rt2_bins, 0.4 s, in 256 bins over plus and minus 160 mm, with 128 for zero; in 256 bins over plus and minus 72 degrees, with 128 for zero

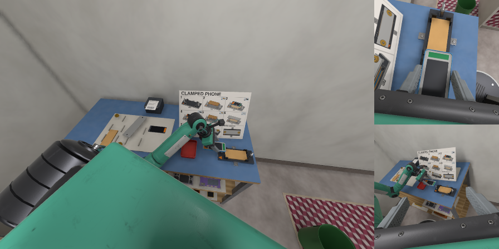R 380 -406 1373, 44 78 -45, 81 -56 -18, 110. L 504 73 968, 22 -53 -82, -93 -38 -1, 57. Base. Head 30 50. Camera 120 36 1560, 55 32 -77, 50 -87 0

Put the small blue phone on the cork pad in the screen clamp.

0 128 128 128 128 128 128 0 155 63 123 128 128 128 163 128 128 128 128 128
